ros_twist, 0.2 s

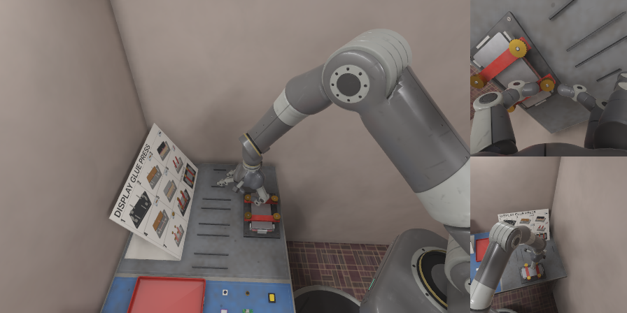R 602 -16 61, 0 1 -100, 99 10 0, 32, tips 0 -29 158, 30 124 157, 0 26 160, -30 124 157. Base. Camera 274 421 810, 49 -53 -70, -72 -70 3

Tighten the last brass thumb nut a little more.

twist: {linear: {x: -0.001, y: 0.000, z: -0.005}, angular: {x: 0.00, y: 0.00, z: 0.00}}
gripper: {position: 0.022}
thumb: {thumb_x: 0.000, thumb_y: 0.012, thumb_z: 0.000}
index: {index_x: 0.000, index_y: 0.000, index_z: 0.000}
middle: {middle_x: 0.000, middle_y: -0.013, middle_z: 0.000}
ring: {ring_x: 0.000, ring_y: 0.000, ring_z: 0.000}
cmd_vel: {linear: {x: 0.000, y: 0.000}, angular: {z: 0.00}}
